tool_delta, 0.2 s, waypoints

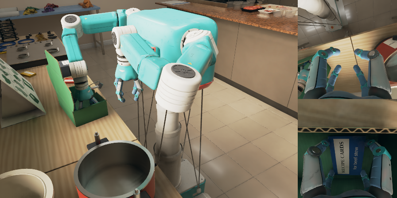R -316 591 935, 0 100 1, -16 1 -99, 106, tips 0 -60 124, 58 0 124, 0 59 123, -58 0 124. L -89 409 744, -3 100 1, 84 3 -54, 50, tips 0 32 123, 32 0 123, 0 -32 123, -32 0 123. Base. Camera 607, -2 50 87, 100 4 0

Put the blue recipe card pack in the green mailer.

R500499500500500500508t500495500i505500500m500505500r495500500 L500500500500500500501t500500500i501500501m500500500r500500500 B500500500
